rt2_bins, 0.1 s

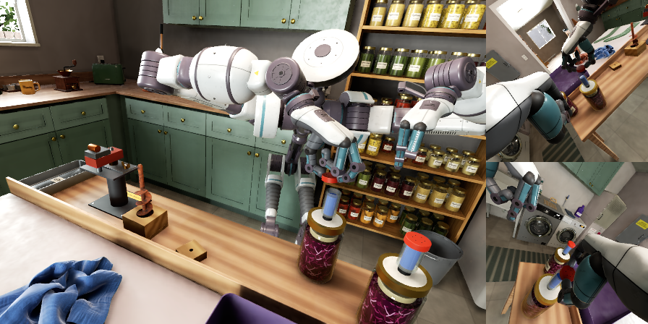R 711 -51 270, 14 12 -98, 76 63 19, 18, tips 25 31 133, 26 84 135, 9 55 79. L 627 141 295, 13 -9 -99, -78 61 -16, 0, tips 29 -55 100, 26 -59 153, 8 -54 93. Camera 1233 -229 532, -91 -4 -41, -7 100 7

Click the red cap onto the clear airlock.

0 129 129 125 128 128 128 248 128 128 128 128 128 128 128 128 128 128 128 128 128 128 128 255 128 128 128 128 128 128 128 128 128
